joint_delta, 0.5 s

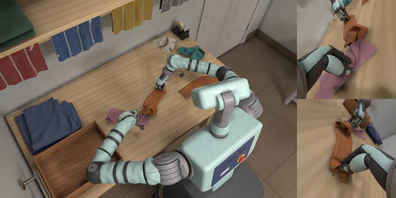R joints 64 45 -48 78 120 -82 -33, 556 -124 822, 0 0 -100, -1 100 0, 0, tips 13 31 106, 18 42 106, 4 42 105. L joints 54 62 -56 119 70 -61 42, 475 133 815, 1 -2 -100, -71 71 -2, 10, tips 13 -28 105, 18 -50 105, 4 -51 105. Torso joints 194. Base. Camera -114 496 2052, 44 -35 -83, -60 -80 2

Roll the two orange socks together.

R494514506500498507507500t505538479i496475487m501489493 L500499499498499500499501t500500500i499499500m500499501 B500500500
